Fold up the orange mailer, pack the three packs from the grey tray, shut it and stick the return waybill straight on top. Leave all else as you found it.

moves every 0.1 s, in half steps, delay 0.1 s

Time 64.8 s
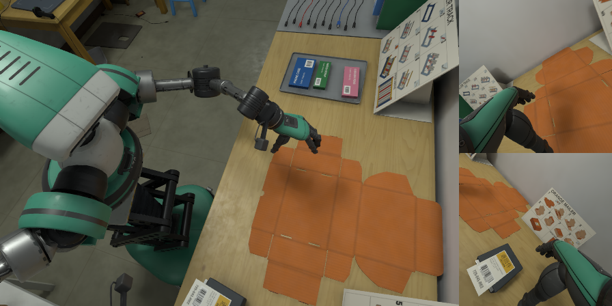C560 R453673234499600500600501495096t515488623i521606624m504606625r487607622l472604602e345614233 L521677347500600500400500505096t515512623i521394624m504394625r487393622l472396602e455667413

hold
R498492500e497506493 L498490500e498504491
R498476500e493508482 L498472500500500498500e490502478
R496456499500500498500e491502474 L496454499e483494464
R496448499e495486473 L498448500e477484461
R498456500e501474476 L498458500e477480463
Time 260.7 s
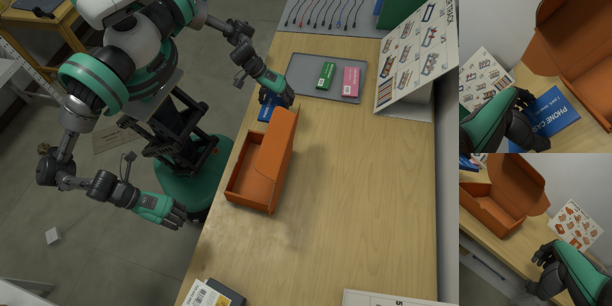C560 R431690308509600498597491478036t515521624i522573625m504573625r487573622l472575609e332678342 L510695403500600500406500534077t515499625i521407626m504407625r487407622l472410609e484684489

L448500372
L452502372e497464387
L455506377e507442402
L461508384e496446407
L467514396498502500500e476466416
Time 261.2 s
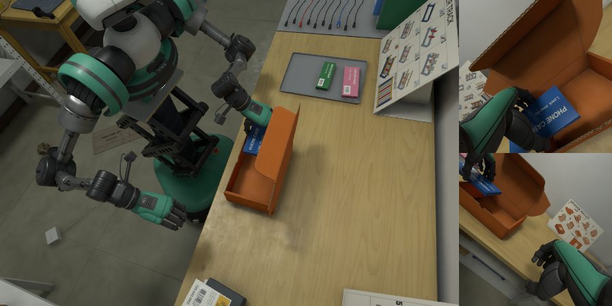C560 R431690308509600498597491478036t515521624i522573625m504573625r487573622l472575609e332678342 L496695369500600501406500534077t515499625i521407626m504407625r487407622l472410609e483675454

L472524411e473474430
L485548440e487478461
L495572464e501482484
L503586484e508488500
L503586494e504500503
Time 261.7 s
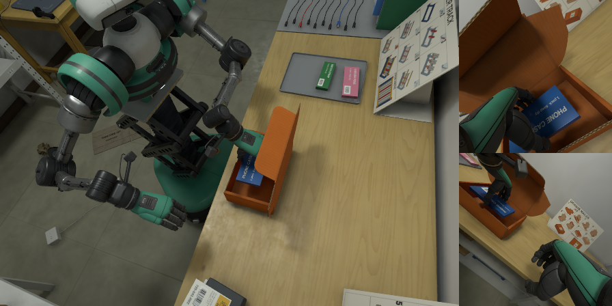C560 R430690308509600498597491478036t515521624i522573625m504573625r487573622l472575609e332678342 L491706351500600501406500535077t515499625i521407626m504407625r487407622l472410609e479670444

L504568501t498489500r501502500
L500548502
L500528502
L500516500e502496498
L500506500500498500500t501488501m500504500r500502500
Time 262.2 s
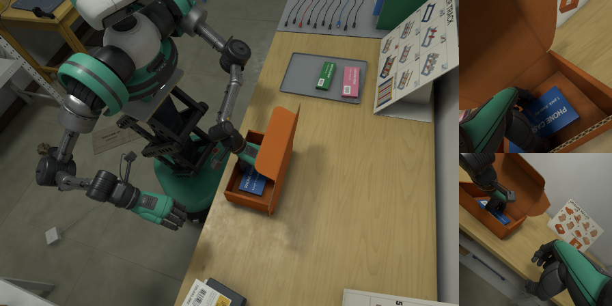C560 R431690308509600498597491478036t515521624i522573625m504573625r487573622l472575609e332678342 L492720351500600500406500535077t514499625i521407626m504407625r488407622l472410609e479672445

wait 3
Lt501491500i500503500m500503500
Lt500497500i500501500m500501500r500501500
Lt500501500i500499500m500499500r500499500
Li500499500m500499500r500498500l500499499
Lt500501500i500498500m500498500r500498500l500498499
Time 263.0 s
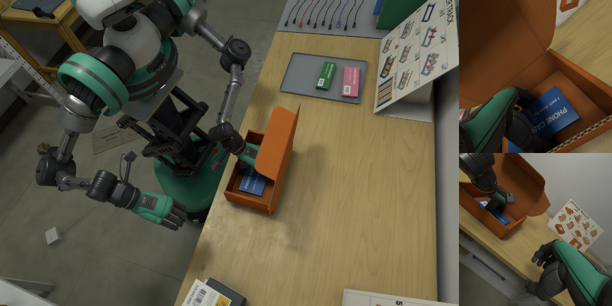C560 R431690308509600498597491478036t515521624i522573625m504573625r487573622l472575609e332678342 L492720351500600500406500534081t514502624i521406626m504406625r488406622l472410609e479671445

Lt500502500i500497500m500497500r500497500l500496499
Lt500504500i500496500m500495500r500496500l500496499
Lt500503500i500499500m500495500
Lm500496500
Lm500497500
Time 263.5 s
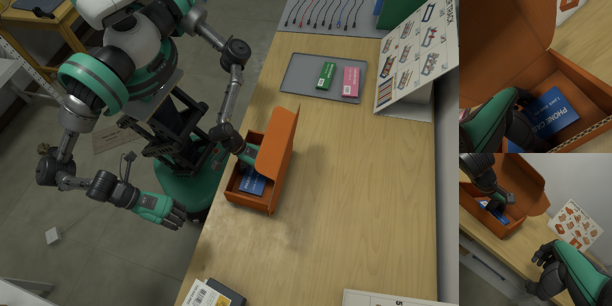C560 R431690308509600498597491478036t515521624i522573625m504573625r487573622l472575609e332678342 L492720351500600500406500534088t514505624i521403626m504401625r488402622l472406607e479671445

L500498500
L500492500
L500480500
L502448502t501500500i500498500r500498500l500495498
L502418511l500494497
L508400532t501501500i500498500e534466523
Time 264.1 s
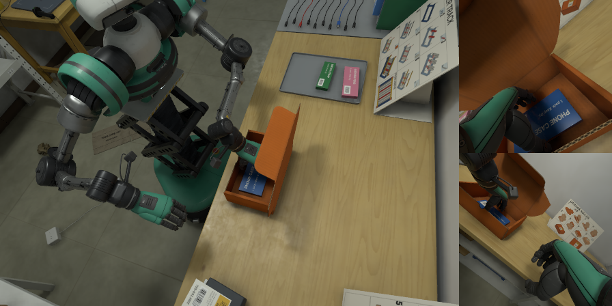C560 R431690308509600498597491478036t515521624i522573625m504573625r487573622l472575609e332678342 L492711352500600500406500534090t514505624i521401626m504399625r488400622l472403606e481668445

L516404562m500501500
L528428597
L537458623
L544480639e544504629
L549488644e534500639
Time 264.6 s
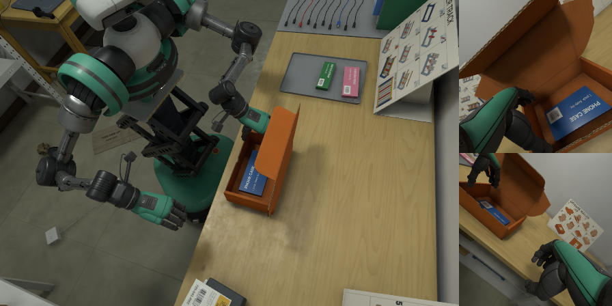C560 R431690308509600498597491478036t515521624i522573625m504573625r487573622l472575609e332678342 L497696372500600499406501534091t515506624i521400626m504400625r488400622l472402606e490666460

L554494641e521496645
L561498638e506492646
L574500633502498500500e494482644
L585502627e484476633
L593502608502496500500e481472610
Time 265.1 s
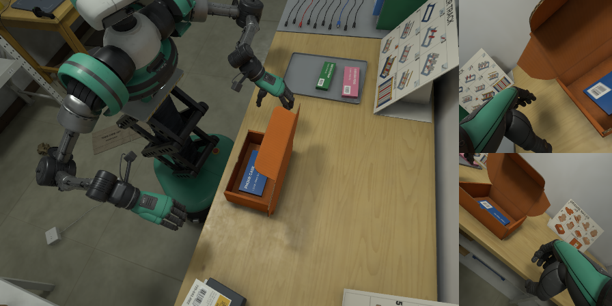C560 R431690308509600498597491478036t515521624i522573625m504573625r487573622l472575609e332678342 L515694409500600499406501533091t515506624i521400626m504400625r488400622l472402606e493663502

L596502592502496500500
L597502576500496500500
L599506568500496500500
L600510564500496500500
L602510563
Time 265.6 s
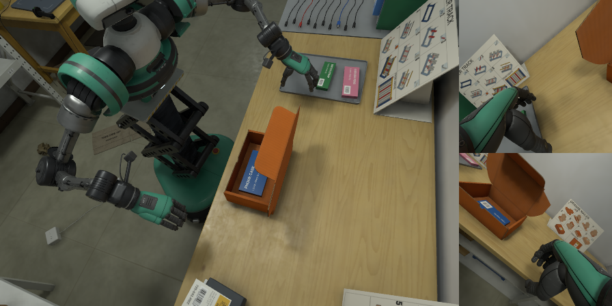C560 R430690308509600498597491478036t515521624i522573625m504573625r487573622l472575609e332678342 L539696429500600500405500530091t515506624i521400626m504400625r488400622l472402606e489658517

L603514557500498500500
L604516551500496498500
L605520545e509496487
L608520539
L612522532
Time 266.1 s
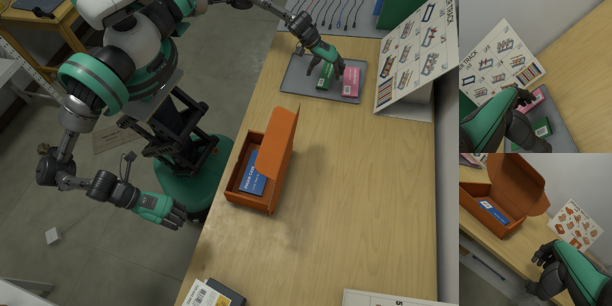C560 R431690308509600498597491478036t515521624i522573625m504573625r487573622l472575609e332678342 L562699441500600500404500529091t515506624i521400626m504400625r488400622l472402606e489657518

L613524524500498500500
L616526512
L609526503500498498500
L572518498
hold
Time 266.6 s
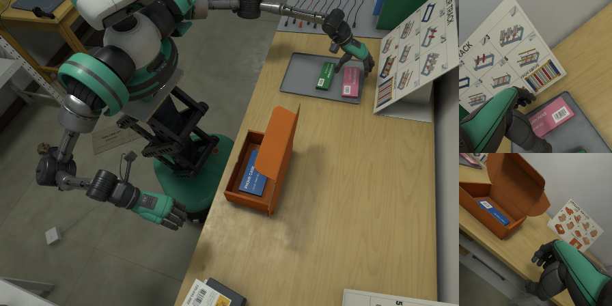C560 R431690308509600498597491478036t515521624i522573625m504573625r487573622l472575609e332678342 L591706446499600500404499528091t515506624i521400626m504400625r488400622l472402606e496658498

hold
hold
hold
L495524503500498500500t500494500i500505499m500506500r500506500l500505502
L491544506500496500500i500510499r500510500
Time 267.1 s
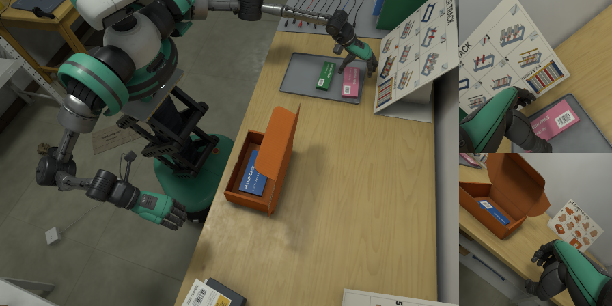C560 R431690308509600498597491478036t515521624i522573625m504573625r487573622l472575609e332678342 L591706446500600500404500527090t515506624i521401626m504401625r488400622l473403606e496658497

L491558506t500495500i500504500m500506501r500505500l500504502
L496550501t500495500i500504500m500505500r500504500
L498540500i500503500m500501500
L498526500t500492501i500506500m500501500
L500514500t500499500i500501500m500501500
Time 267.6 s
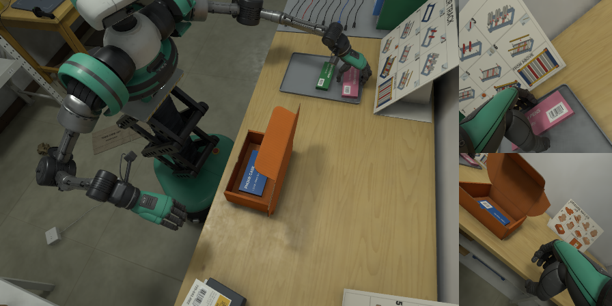C560 R431690308509600498597491478036t515521624i522573625m504573625r487573622l472575609e332678342 L590719447500600500403500526071t515496625i521411625m504408625r488409622l473408608e494663497

L500508500i500499500m500502500
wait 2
L500502498
hold
Li500498500
hold
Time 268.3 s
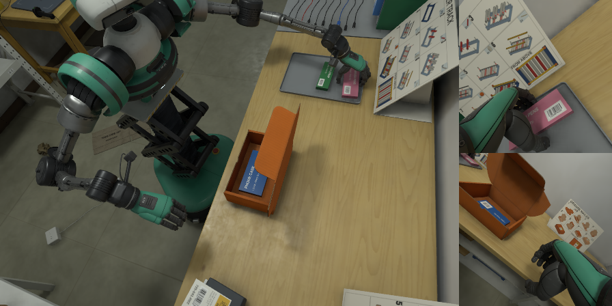C560 R430690308509600498597491478036t515521624i522573625m504573625r487573622l472575609e332678342 L590720447500600500403500526070t515496624i521411625m504411625r488409622l473408608e494663497

Lt500495500i500506500m500506500r500506500l500507501
Lt500489500i500512500m500511500r500511500l500513501
Lt500488500m500512500r500512500l500508500
Lt500498500i500501500m500501500r500506500l500503500
Lt501494500i500501500m500499500r500501500l500501500
Lt500489499i500504500m500500499
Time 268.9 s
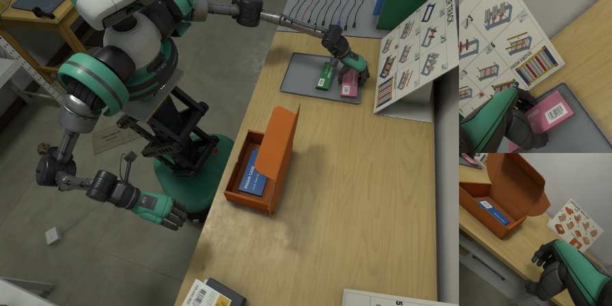C560 R431690308509600498597491478036t515521624i522573625m504573625r487573622l472575609e332678342 L590720446500600500403500526056t515490625i521419625m504419625r488420622l473419609e494663497

Lt500488499
Lt500488499i500507500m500505500l500502500
Li500508499l500503500
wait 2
L500494502
L500486502
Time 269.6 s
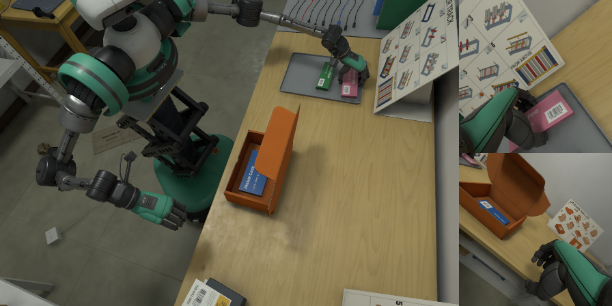C560 R431690308509600498597491478036t515521624i522573625m504573625r487573622l472575609e332678342 L590720446500600500403500526053t515488624i521420625m504419625r488419622l473423609e494663497

L500464500
L498444498e503476515
L485438495
L467446492
L436456481
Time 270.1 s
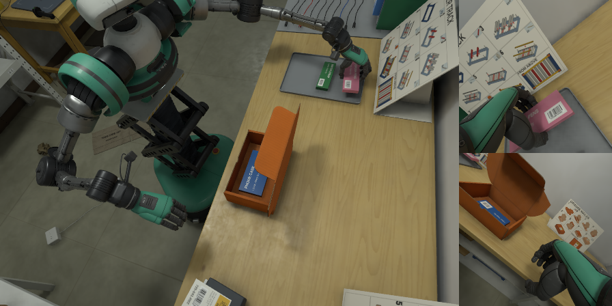C560 R431690308509600498597491478036t515521624i522573625m504573625r487573622l472575609e332678342 L589711446500600500403500526053t515488624i521420625m504419625r488419622l473423609e495659500

L408458470500502500500t499488499r500502500
L379460460500504500500
L359460450500504502500
L344466443500504502500e484492540
L339470436500504502500e491494523
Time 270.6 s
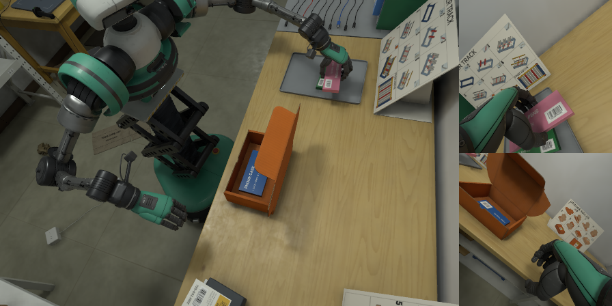C560 R431690308509600498597491478036t515521624i522573625m504573625r487573622l472575609e332678342 L561699437501600500404501527053t515488625i521420625m504420625r488419622l473423609e490658515

L342476433500504502500e500502500
L349480428499506504500e507512477
L364488425e513520456
L379492419502506502500e519522436
L396498408502506502500e523526413
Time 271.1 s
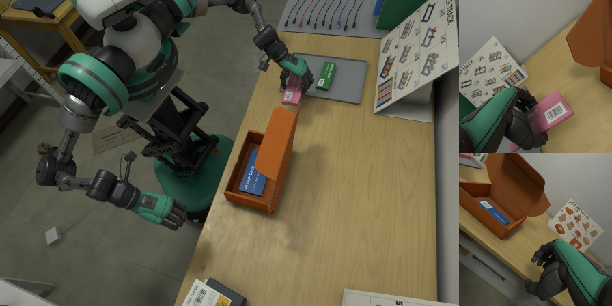C560 R431690308509600498597491478036t515521624i522573625m504573625r487573622l472575609e332678342 L528695421501600500405501530053t515488625i521420625m504420625r488419622l473423609e490659513

L408498397500506502500e521524394
L420500387e515522379
L432498381500502500500e507516371
L441500374500502500500e496510365
L448500372e486504365
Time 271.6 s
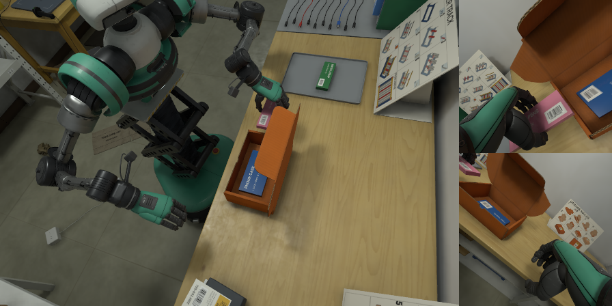C560 R431690308509600498597491478036t515521624i522573625m504573625r487573622l472575609e332678342 L505695392500600500406500534053t515488625i521420625m504420625r488419622l473423609e494665480

L453502375e478496371
L458504380
L463508387
L467518396
L479534419
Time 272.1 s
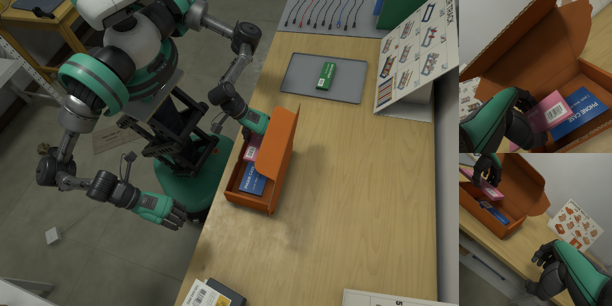C560 R431690308509600498597491478036t515521624i522573625m504573625r487573622l472575609e332678342 L494696362499600501406499534053t515488625i521420625m504420625r488419622l473423609e486664450

L491550443
L500570469e479516482
L505578485
L505568497
L502548500
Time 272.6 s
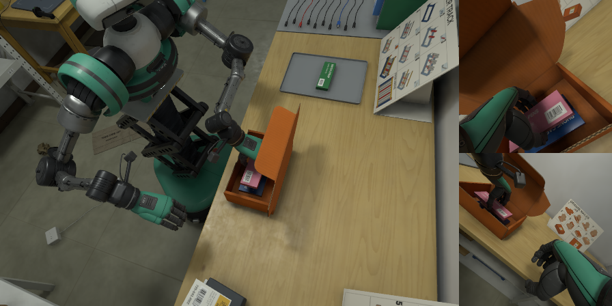C560 R431690308509600498597491478036t515521624i522573625m504573625r487573622l472575609e332678342 L492711351500600500406499534053t515488625i521420625m504420625r488419622l473423609e481668444

L500528500
L502516502
L500506500
hold
hold
